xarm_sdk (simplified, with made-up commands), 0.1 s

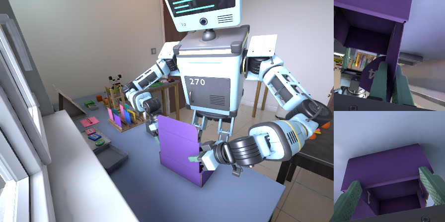R 408 -83 84, 8 46 -89, -99 16 0, 90. L 513 97 139, -13 -82 -56, 99 -16 -1, 9. Base. Camera 944 280 552, -76 -51 -41, -53 85 -7
right.set_servo_cartesian([407.6, -82.7, 83.9, -179.8, 27.6, -99.1])
right.set_gripper_position(695)
left.set_servo_cartesian([513.3, 97.4, 139.0, -179.4, 55.8, 81.4])
left.set_gripper_position(68)
base.move(0.0, 0.0, 0.0)

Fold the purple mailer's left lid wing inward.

right.set_servo_cartesian([407.0, -82.8, 72.3, -179.6, 26.7, -99.0])
left.set_servo_cartesian([514.8, 108.5, 137.9, -178.6, 56.1, 82.0])
left.set_gripper_position(378)
